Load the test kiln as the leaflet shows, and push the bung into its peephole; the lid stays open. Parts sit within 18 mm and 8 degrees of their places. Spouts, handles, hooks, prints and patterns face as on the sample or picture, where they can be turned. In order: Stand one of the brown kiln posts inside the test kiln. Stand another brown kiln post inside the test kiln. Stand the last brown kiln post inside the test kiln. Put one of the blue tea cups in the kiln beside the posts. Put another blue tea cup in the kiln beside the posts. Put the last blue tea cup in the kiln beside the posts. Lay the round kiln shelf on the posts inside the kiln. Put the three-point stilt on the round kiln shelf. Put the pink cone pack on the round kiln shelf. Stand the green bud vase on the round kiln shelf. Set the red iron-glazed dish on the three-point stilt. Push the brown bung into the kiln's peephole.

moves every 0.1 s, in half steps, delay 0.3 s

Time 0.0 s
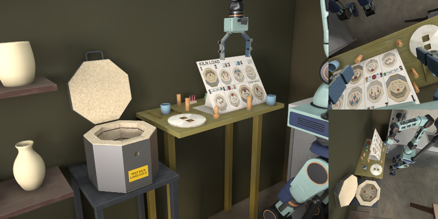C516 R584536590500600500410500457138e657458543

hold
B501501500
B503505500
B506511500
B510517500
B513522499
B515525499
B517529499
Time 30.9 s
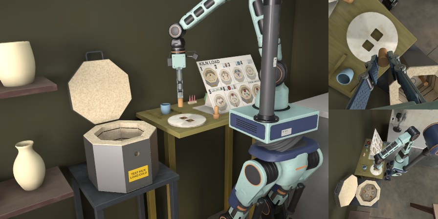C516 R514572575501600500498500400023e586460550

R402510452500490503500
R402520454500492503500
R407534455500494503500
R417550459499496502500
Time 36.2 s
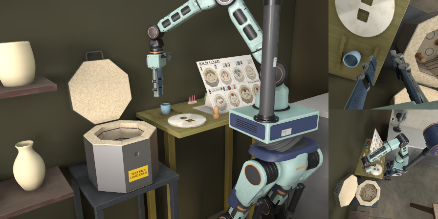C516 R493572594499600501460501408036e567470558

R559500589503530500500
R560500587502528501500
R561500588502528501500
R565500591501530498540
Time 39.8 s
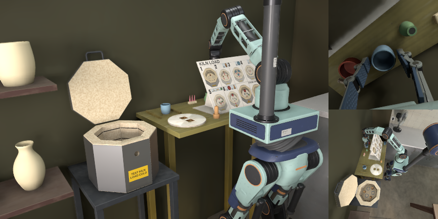C516 R575595688500600504402501479060e583490605

R500500500500500500490
hold
hold
hold
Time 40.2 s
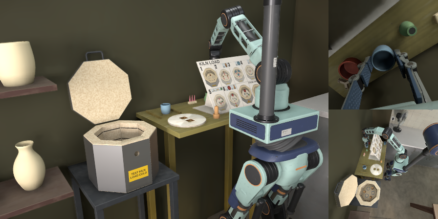C516 R575595688500600504402501479052e583490605

hold
R500488500
R498470499
R485446493500498500500
R469430481
R444434464500496500500e478468458
R425450450500496500500
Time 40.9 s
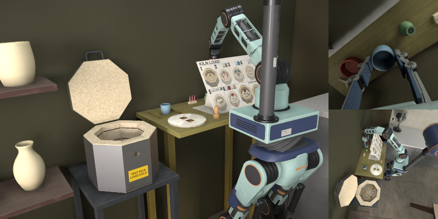C516 R575593688500600504402500479052e583489604

R413470445498494499500
R407482440498494499500
R407492440500494500500
R410496440500494500500
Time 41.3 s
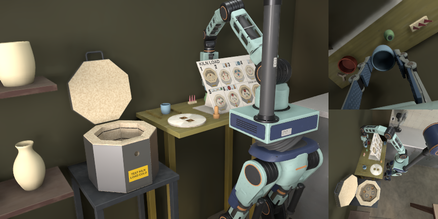C516 R564580681499600505403500476052e579482596

R409498437499494502500
R411500432499492502500
R416500429499492502500
R420500427499492502500
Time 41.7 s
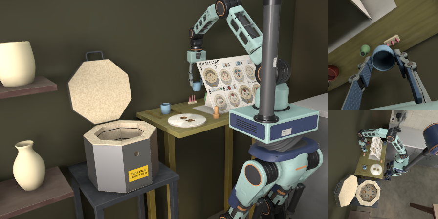C516 R544577668500600505404501472052e573479587

R420500425499492502500
R421498420500492500500
R425500418500492500500
R426500417500492500500
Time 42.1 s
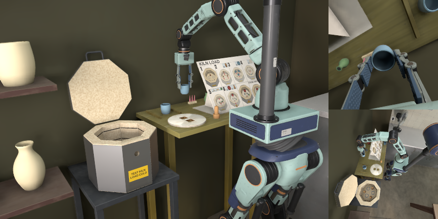C516 R525577653499600504406500466052e568477579

R429500417499492502500
R430498415497492500500
R430498412498492499500e473504461
R430500412500492500500
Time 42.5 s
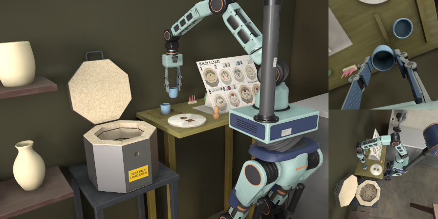C516 R508577635499600505408501461052e564476571

R433500412500494500500
R436500412499494502500
R434500410499492502500
R434500411500492500500
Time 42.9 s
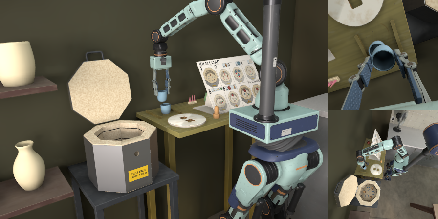C516 R493577616499600504411501455052e558476563

R435500409500494500500
R437504410499496502500
R436508412499496502500
R436516412500494500500
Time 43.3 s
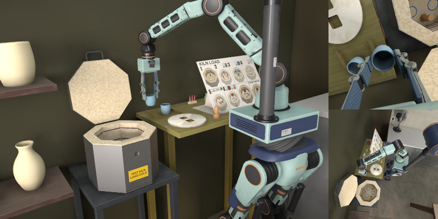C516 R479577597499600504413501451052e553478556

R437526413
R444538421499498502500
R454556437
R466568456
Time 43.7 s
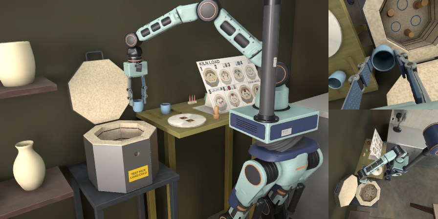C516 R465579577499600504415501447052e545484549

R482556477
R494536492
R501516498
hold
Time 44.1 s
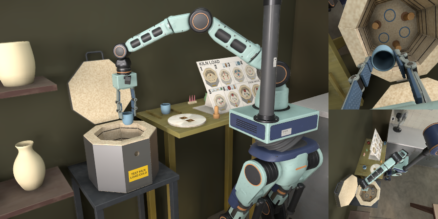C516 R454590563499600504415501447052e537494544

hold
hold
R499500502
R499506502
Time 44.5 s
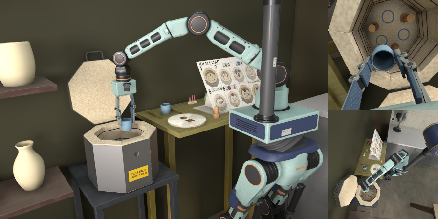C516 R453595562498600503415500447052e536495544

R500516500
R500532500503500500500
R500552500
R500570500
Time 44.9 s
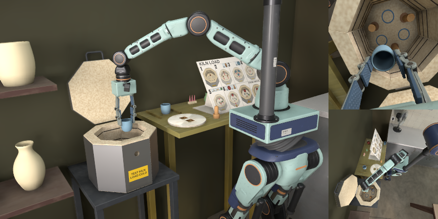C516 R453596562498600503415500447052e535496544

R499578502
R499578502
R500576500
R500566500
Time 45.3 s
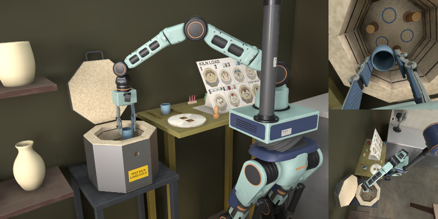C516 R453609562498600505415501447052e533500544

R500554500
R500546500
R500540500
R500530500
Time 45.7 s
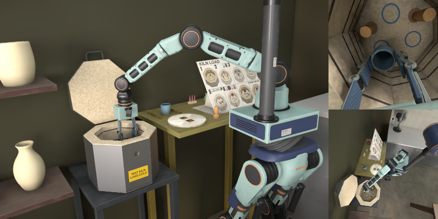C516 R453624563499600505416501447052e528508545

R500518500
R500510500500500500510
hold
hold
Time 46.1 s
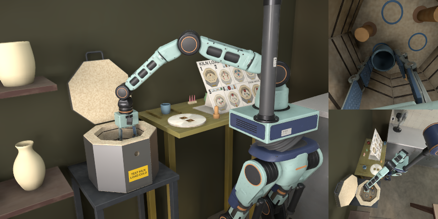C516 R453632563498600505416501446052e526514545

hold
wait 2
R500488500
R500470500
R500442500e515466492
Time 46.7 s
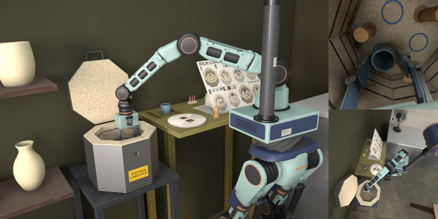C516 R453633563498600505416501446062e526515545

R500420500e521454491
R501404498e525450495
R502396501e528448498
R510394503498502499500e533446499
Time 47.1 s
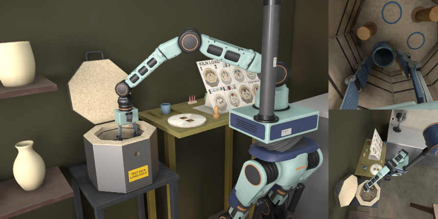C516 R453626563498600505416501446062e527510544

R522394505496504499500
R545406512496506499500
R561418520497506497500
R579438525497506497500
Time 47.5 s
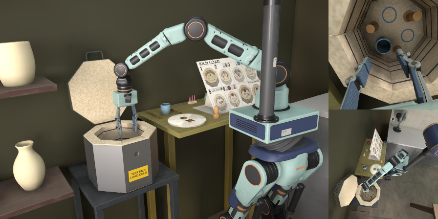C516 R454604563498600504415501447062e534498543

R589454528497506497500
R599470531495506496500
R601482533495506496500
R601492533495508496500
